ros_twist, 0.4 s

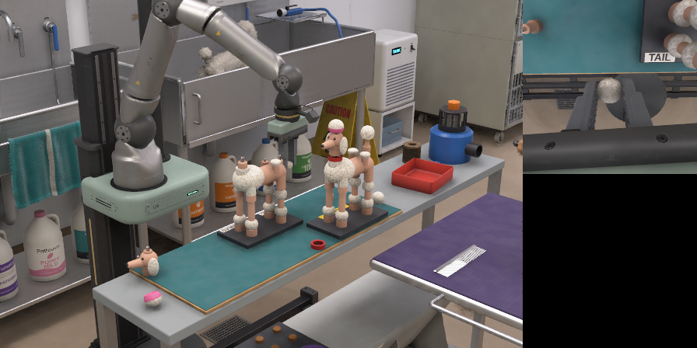R 479 162 140, 1 0 -100, 7 -100 0, 26. Base. Camera 1759 -1241 867, -65 66 -37, 72 70 -1

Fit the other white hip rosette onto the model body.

twist: {linear: {x: -0.009, y: -0.172, z: 0.162}, angular: {x: 0.00, y: 0.00, z: 0.16}}
gripper: {position: 0.014}
cmd_vel: {linear: {x: 0.000, y: 0.000}, angular: {z: 0.000}}
